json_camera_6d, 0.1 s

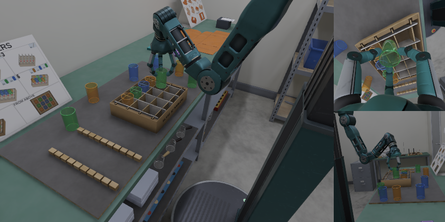R -24 -171 923, -3 80 60, 12 60 -79, 43, tips 0 -29 152, 26 15 152, -26 15 152. Base. Camera 569, 5 -79 -61
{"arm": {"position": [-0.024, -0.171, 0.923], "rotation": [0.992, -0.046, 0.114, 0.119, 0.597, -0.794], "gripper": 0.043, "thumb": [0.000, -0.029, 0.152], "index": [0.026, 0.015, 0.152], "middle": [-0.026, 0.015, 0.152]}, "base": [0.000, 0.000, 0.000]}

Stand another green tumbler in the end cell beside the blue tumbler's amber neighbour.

{"arm": {"position": [-0.024, -0.150, 0.939], "rotation": [0.992, -0.043, 0.115, 0.118, 0.600, -0.792], "gripper": 0.028, "thumb": [0.000, -0.018, 0.148], "index": [0.012, 0.007, 0.147], "middle": [-0.013, 0.007, 0.146]}, "base": [0.000, 0.000, 0.000]}
